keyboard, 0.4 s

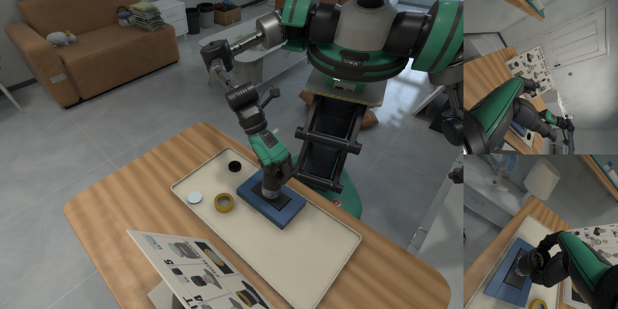R 95 527 448, 0 100 1, 68 0 -74, 49, tips 14 13 124, 24 78 125, 6 76 125, -10 43 56, -22 42 51. L 423 334 344, -93 -17 32, 36 -32 88, 96, tips 15 12 123, 21 -106 124, 4 -106 125, -13 -107 122, -28 -104 102. Base. Camera 667, -2 71 70, 100 3 0

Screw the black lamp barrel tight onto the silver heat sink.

R> a1 f2 i1 e40 x15
